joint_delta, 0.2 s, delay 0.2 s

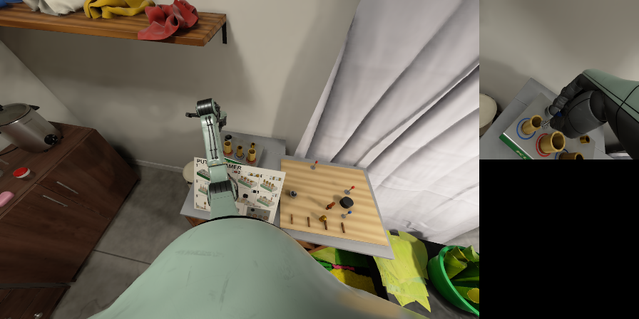R joints -8 38 85 -14 -89 21, 782 94 1016, -1 0 -100, 96 -29 -1, 1, tips 20 45 148, 31 64 150, 8 66 149, -14 52 67. Torso joints 674. Base. Camera 104 28 1648, 60 -6 -80, -7 -100 2

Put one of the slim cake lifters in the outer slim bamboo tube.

R488503482497520506499t501509497i499494498m500496498r500500500
